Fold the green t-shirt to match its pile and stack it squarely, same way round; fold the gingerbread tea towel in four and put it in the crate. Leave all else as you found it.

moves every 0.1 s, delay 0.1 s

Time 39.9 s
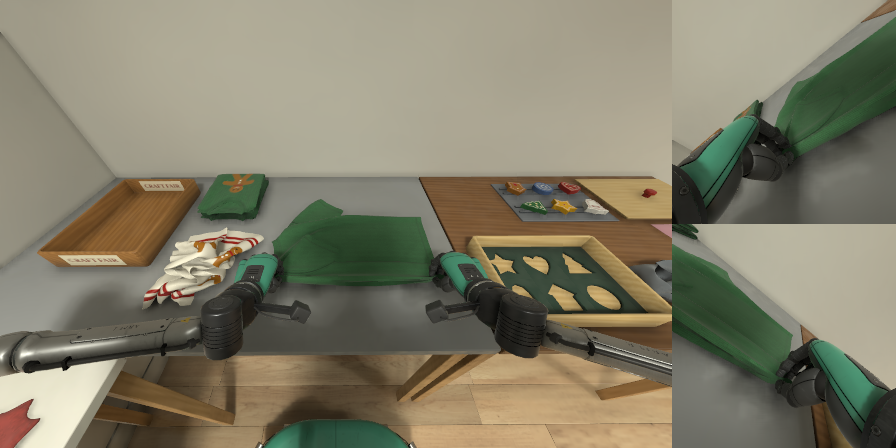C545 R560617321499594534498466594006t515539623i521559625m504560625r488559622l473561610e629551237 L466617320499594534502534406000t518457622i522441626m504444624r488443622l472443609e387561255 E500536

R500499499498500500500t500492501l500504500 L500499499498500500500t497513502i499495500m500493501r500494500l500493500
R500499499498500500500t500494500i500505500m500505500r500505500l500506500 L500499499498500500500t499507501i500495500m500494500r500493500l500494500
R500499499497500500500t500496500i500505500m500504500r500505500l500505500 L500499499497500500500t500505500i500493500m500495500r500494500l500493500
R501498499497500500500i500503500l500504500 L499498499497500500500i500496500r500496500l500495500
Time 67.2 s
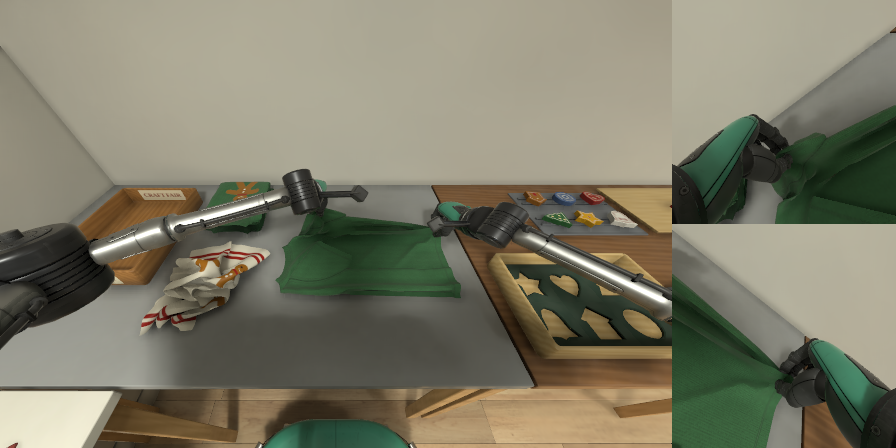C545 R569612354500597523499477597001t516542623i520558625m503558625r487553621l472555609e621562251 L490601360500597523501523403000t516455622i520441625m504444624r488447622l472445610e414559284 E500536

R500499496507500500500 L499500482507500500500
R500501496507500500500 L499502483506500500500
R501501496507500500500 L499503485506500500500
R500501496507500500500 L500505485507500500500
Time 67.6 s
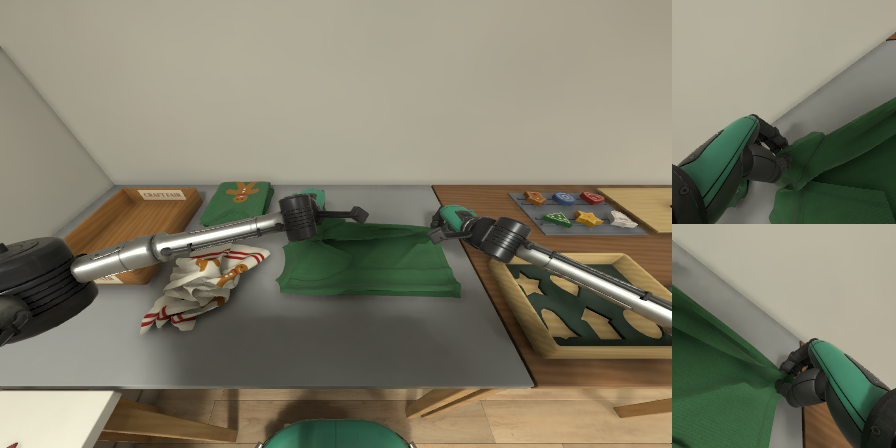C545 R569612352500594533499467594001t516542623i520558625m503558625r487553621l472555609e622562247 L489601353500594533501533406000t516455622i520441625m504444624r488447622l472445610e410561281 E500536

R500502496507500500500 L500507484508500500500
R500504496508500500500 L500509484508500500500
R500503496508500500500 L500510484508500500500e496507494
R501503496508501500500e501501493 L499511484508499500500m500503499
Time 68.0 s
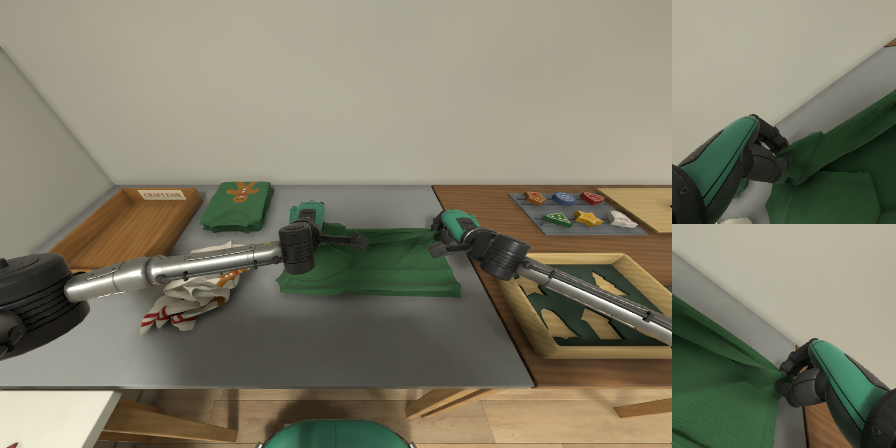C545 R569613351499590543499457590001t516542623i520558625m503558625r487553621l472555609e623563244 L490605347500590544501544410000t516455622i520441625m504444624r488447622l472445610e408565278 E500536

R500504496508500500500 L499511485508499500500
R500504496507500500500 L500511487507500500500
R500504496507500500500 L500511488506500501500
R500503497506500500500 L500509490505500501500l500501500
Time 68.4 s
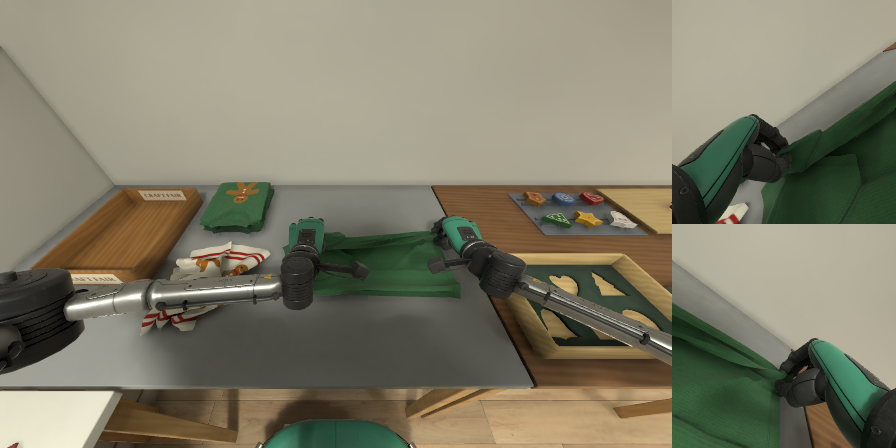C545 R569615350499585553499447585001t516542623i520558625m503558625r487553621l472555609e623565241 L490609341499585553501553415000t516455622i520441625m504444624r488447622l472445610e407568275 E500536

R500503497505500500500 L500508491505500500500
L500506494
R500501499502500500500 L500504496502500500500
hold
